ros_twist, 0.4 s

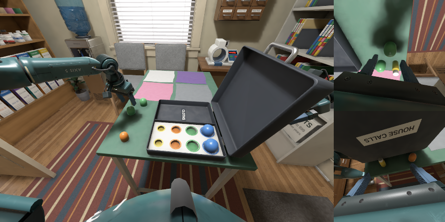R 479 -358 138, 1 77 -63, 100 -1 0, 110. L 571 254 80, 24 -8 -97, 32 95 0, 62. Base. Head 6 40. Camera 114 8 420, 76 7 -65, 10 -100 0

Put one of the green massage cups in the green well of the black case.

right_twist: {linear: {x: 0.000, y: 0.000, z: 0.000}, angular: {x: 0.00, y: 0.00, z: 0.00}}
right_gripper: {position: 0.110}
left_twist: {linear: {x: 0.000, y: 0.001, z: -0.033}, angular: {x: -0.01, y: 0.00, z: 0.01}}
left_gripper: {position: 0.062}
cmd_vel: {linear: {x: 0.000, y: 0.000}, angular: {z: 0.000}}
head: {pan: 0.00, tilt: 0.00}
